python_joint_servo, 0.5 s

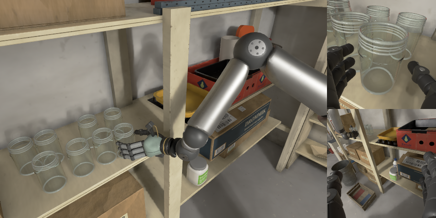R joints 45 45 -18 114 -65 31 165, 484 -58 1202, -1 99 -17, 99 -1 -13, 126, tips 0 -75 145, 23 74 147, 0 74 147, -23 74 147. L joints 146 50 98 105 41 -58 -100, 197 897 1059, 38 90 -21, 92 -38 2, 87, tips 0 53 145, 23 -52 147, 0 -52 147, -23 -52 147. Torso joints 727. Camera -403 717 1568, 85 8 -52, 8 -100 -1
right.servo_j([0.790, 0.786, -0.318, 1.997, -1.130, 0.543, 2.877])
right.gripper.move(0.126)
right.move_thumb(0.000, -0.075, 0.145)
right.move_index(0.023, 0.074, 0.147)
right.move_middle(0.000, 0.074, 0.147)
right.move_ring(-0.023, 0.074, 0.147)
left.servo_j([2.549, 0.877, 1.718, 1.835, 0.712, -1.013, -1.745])
left.gripper.move(0.087)
left.move_thumb(0.000, 0.053, 0.145)
left.move_index(0.023, -0.052, 0.147)
left.move_middle(0.000, -0.052, 0.147)
left.move_ring(-0.023, -0.052, 0.147)
torso.move(0.727)

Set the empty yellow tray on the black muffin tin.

left.servo_j([2.553, 0.880, 1.724, 1.827, 0.695, -1.007, -1.738])
left.gripper.move(0.088)
left.move_index(0.023, -0.051, 0.147)
left.move_middle(0.000, -0.052, 0.146)
left.move_ring(-0.023, -0.052, 0.146)
